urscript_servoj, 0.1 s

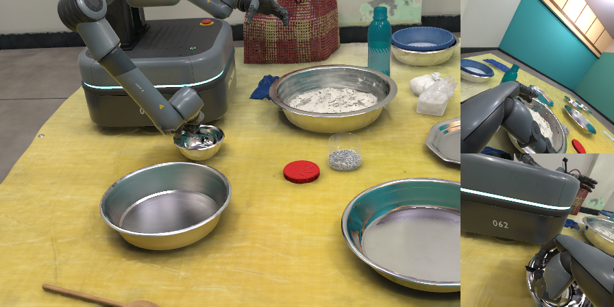R joints -38 78 -25 98 -57 56 76, 126 -328 69, -41 14 -90, 25 97 4, 0, tips 17 35 107, 24 52 109, 6 44 70, -13 41 62. L joints -41 46 -23 128 -32 14 123, 348 110 265, 17 -93 -32, -98 -15 -10, 96, tips 17 13 122, 29 -106 124, 6 -107 125, -18 -107 121. Torso joints 9. Camera 575 -1864 892, -17 85 -49, 99 14 -9
servoj([-0.6668, 1.3568, -0.4383, 1.7112, -0.9972, 0.9791, 1.3264]) # right
rq_move(255) # right
set_thumb([0.017, 0.035, 0.107]) # right
set_index([0.024, 0.052, 0.109]) # right
set_middle([0.006, 0.044, 0.070]) # right
set_ring([-0.013, 0.041, 0.062]) # right
servoj([-0.7152, 0.8050, -0.3956, 2.2370, -0.5659, 0.2364, 2.1547]) # left
rq_move(0) # left
set_thumb([0.017, 0.013, 0.122]) # left
set_index([0.029, -0.106, 0.124]) # left
set_middle([0.006, -0.107, 0.125]) # left
set_ring([-0.018, -0.107, 0.121]) # left
set_torso([0.009])

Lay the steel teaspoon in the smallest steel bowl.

servoj([-0.6446, 1.3317, -0.4593, 1.6871, -1.0090, 0.9739, 1.3230]) # right
set_thumb([0.018, 0.039, 0.106]) # right
set_index([0.024, 0.049, 0.107]) # right
